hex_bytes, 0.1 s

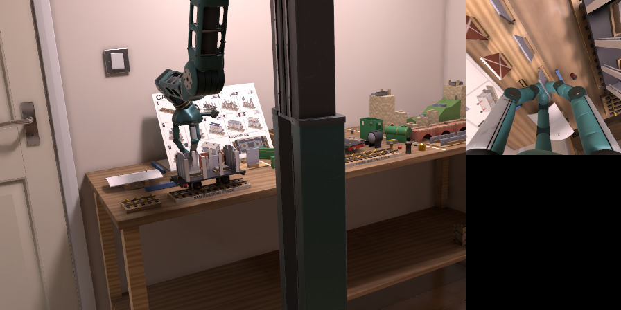R -162 342 1493, 1 100 -2, -57 -2 -82, 2, tips 0 -7 153, 11 6 153, -7 4 153. Base. Camera 436, -2 24 97, 100 7 0

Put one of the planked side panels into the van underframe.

8AE81A6E87E77EF7F7FFF800800800800800800800800800800800800
